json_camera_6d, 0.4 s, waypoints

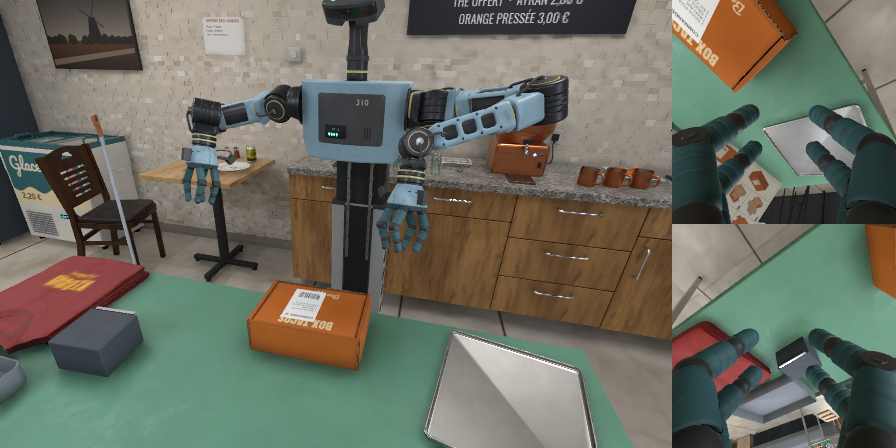R -360 -69 907, -11 99 8, 70 14 -70, 40, tips 19 -28 131, 19 28 131, -19 28 131, -19 -28 131. L 145 46 760, -12 99 7, 81 6 59, 40, tips 19 28 131, 19 -28 131, -19 -28 131, -19 29 131. Base. Camera 1364, 2 -91 -41
{"right": {"position": [-0.360, -0.069, 0.907], "rotation": [0.706, 0.019, 0.708, 0.699, 0.135, -0.702], "gripper": 0.040, "thumb": [0.019, -0.028, 0.131], "index": [0.019, 0.028, 0.131], "middle": [-0.019, 0.028, 0.131], "ring": [-0.019, -0.028, 0.131]}, "left": {"position": [0.145, 0.046, 0.760], "rotation": [-0.580, -0.131, 0.804, 0.805, 0.057, 0.590], "gripper": 0.040, "thumb": [0.019, 0.028, 0.131], "index": [0.019, -0.028, 0.131], "middle": [-0.019, -0.028, 0.131], "ring": [-0.019, 0.029, 0.131]}, "base": [0.000, 0.000, 0.000]}

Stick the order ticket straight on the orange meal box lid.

{"right": {"position": [-0.360, -0.069, 0.907], "rotation": [0.706, 0.020, 0.707, 0.699, 0.137, -0.702], "gripper": 0.040, "thumb": [0.019, -0.028, 0.131], "index": [0.019, 0.028, 0.131], "middle": [-0.019, 0.028, 0.131], "ring": [-0.019, -0.029, 0.131]}, "left": {"position": [0.269, 0.017, 0.742], "rotation": [-0.256, -0.115, 0.960, 0.960, 0.086, 0.267], "gripper": 0.041, "thumb": [0.019, 0.028, 0.132], "index": [0.019, -0.028, 0.131], "middle": [-0.019, -0.028, 0.131], "ring": [-0.019, 0.029, 0.131]}, "base": [0.000, 0.000, 0.000]}
